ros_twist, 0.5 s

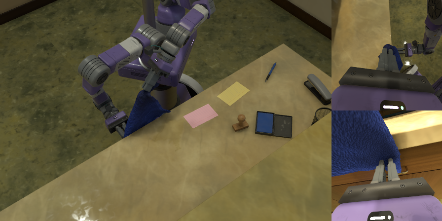R 34 -523 736, 77 -61 -18, -62 -78 0, 12. L 125 -471 1032, -39 -60 -70, -66 71 -24, 4. Camera 567 -1458 2199, -23 59 -77, 95 30 -5

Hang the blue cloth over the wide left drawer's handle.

right_twist: {linear: {x: 0.057, y: -0.032, z: 0.002}, angular: {x: 0.00, y: 0.00, z: 0.03}}
right_gripper: {position: 0.012}
left_twist: {linear: {x: -0.003, y: -0.003, z: 0.006}, angular: {x: 0.00, y: 0.00, z: 0.00}}
left_gripper: {position: 0.000}
